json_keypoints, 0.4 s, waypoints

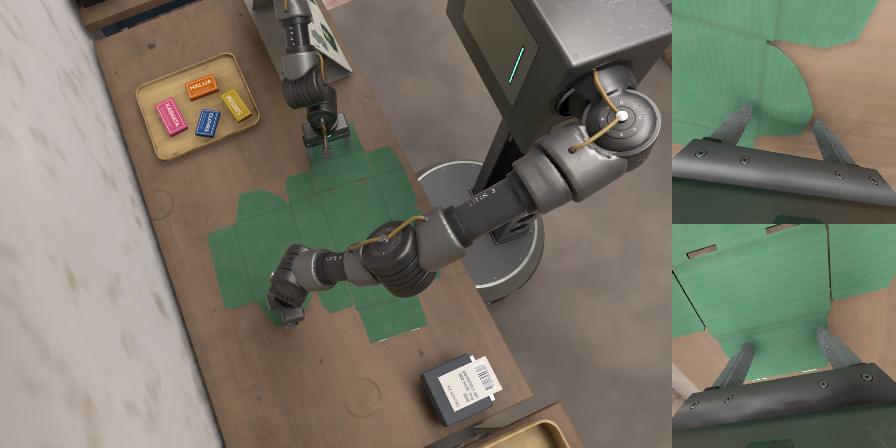R 418 -167 15, 0 0 -100, 100 -4 0, 88. L 656 198 21, 20 -6 -98, 6 100 -5, 85. Base. Camera 557 524 1325, -6 -35 -94, -94 34 -6
{"right": {"points": [417.7, -167.3, 134.7, 363.9, -165.1, 14.7, 471.6, -169.6, 14.8]}, "left": {"points": [632.0, 205.6, 138.4, 659.4, 250.3, 18.4, 653.5, 145.6, 24.0]}, "base": [0.0, 0.0, 0.000]}

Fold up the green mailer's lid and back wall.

{"right": {"points": [417.0, -167.5, 122.6, 362.9, -165.1, 2.6, 470.8, -169.6, 2.6]}, "left": {"points": [632.9, 205.4, 129.9, 660.3, 250.1, 9.9, 654.4, 145.4, 15.5]}}
